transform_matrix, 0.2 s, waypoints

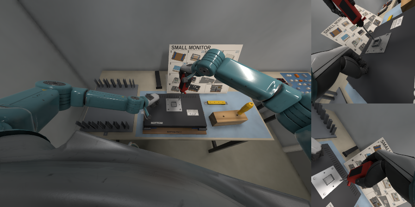R 535 -20 226, 3 -6 -100, 85 53 -1, 37, tips 11 19 124, 21 68 125, 4 72 125. L 447 116 66, 19 -9 -98, -90 38 -21, 0, tips 14 -43 122, 22 -51 126, 4 -50 125. Base. Head 16 58. Camera 98 19 662, 51 14 -85, 27 -96 0
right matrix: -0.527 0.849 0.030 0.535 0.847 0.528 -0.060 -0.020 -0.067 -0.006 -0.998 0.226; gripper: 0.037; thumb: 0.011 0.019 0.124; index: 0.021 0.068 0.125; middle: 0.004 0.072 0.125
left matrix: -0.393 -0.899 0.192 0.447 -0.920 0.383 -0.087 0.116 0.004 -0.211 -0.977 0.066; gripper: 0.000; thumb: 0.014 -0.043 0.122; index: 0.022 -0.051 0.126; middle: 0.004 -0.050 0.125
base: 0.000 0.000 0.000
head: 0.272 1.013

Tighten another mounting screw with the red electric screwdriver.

right matrix: -0.535 0.845 0.026 0.537 0.843 0.535 -0.061 -0.022 -0.065 -0.010 -0.998 0.225; gripper: 0.022; thumb: 0.029 0.052 0.114; index: 0.020 0.056 0.121; middle: 0.004 0.060 0.122
left matrix: -0.391 -0.901 0.190 0.448 -0.921 0.382 -0.083 0.117 0.002 -0.208 -0.978 0.061; thumb: 0.015 -0.045 0.122; index: 0.022 -0.049 0.125; middle: 0.004 -0.049 0.124
